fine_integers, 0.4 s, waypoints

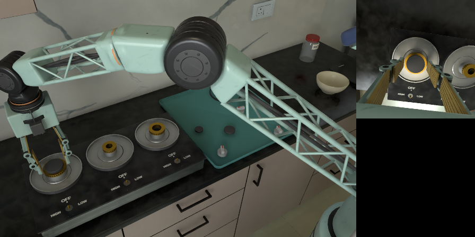R 677 748 994, 0 0 -100, 0 -100 0, 75. Camera -103 714 1737, 66 -37 -65, -50 -87 -1
67693,74818,99356,31396,24,-14,7468

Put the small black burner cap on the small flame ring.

67682,74322,101161,31440,23,54,7472
